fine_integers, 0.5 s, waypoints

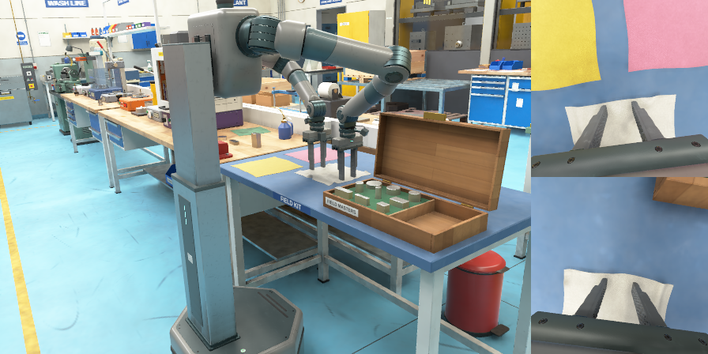R 467 -194 15, 0 0 -100, -100 -1 0, 53. L 470 8 14, 0 0 -100, 100 0 0, 53. Base. Camera -724 -1501 566, 50 82 -30, 85 -53 -5
46687,-19358,1487,-22278,22127,6,5318,46985,827,1426,-22191,-22194,18,5260,0,0,0

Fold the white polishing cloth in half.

46701,-19370,1011,-22222,22215,58,4617,46999,830,1048,-22208,-22202,-44,4560,-5,-26,0
